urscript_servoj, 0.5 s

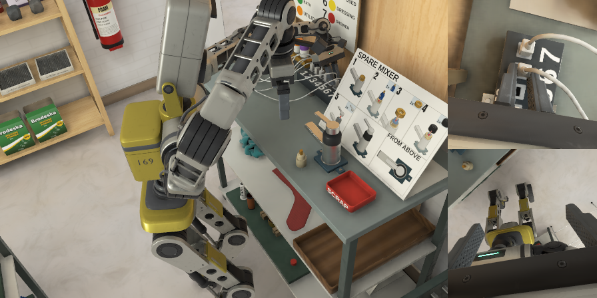R joints 163 32 -115 86 -31 112 -127, 300 -163 460, 0 0 -100, 0 -100 0, 110. L joints 82 50 -83 40 -64 80 101, 577 408 67, 20 -46 -86, -92 -40 0, 15. Torso joints 400. Base. Camera 203 -975 1085, -4 73 -68, 99 -5 -12
servoj([2.8471, 0.5511, -2.0139, 1.5073, -0.5416, 1.9599, -2.2238]) # right
rq_move(0) # right
servoj([1.4298, 0.8688, -1.4543, 0.7065, -1.1180, 1.3937, 1.7562]) # left
rq_move(221) # left
set_torso([0.400])
set_base([0.000, 0.000, 0.0000])

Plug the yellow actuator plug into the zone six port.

servoj([2.8418, 0.5445, -2.0146, 1.4988, -0.5430, 1.9606, -2.2271]) # right
servoj([1.3965, 0.8445, -1.4531, 0.6643, -1.1123, 1.3757, 1.7242]) # left
rq_move(255) # left
set_base([0.000, 0.000, 0.0001])
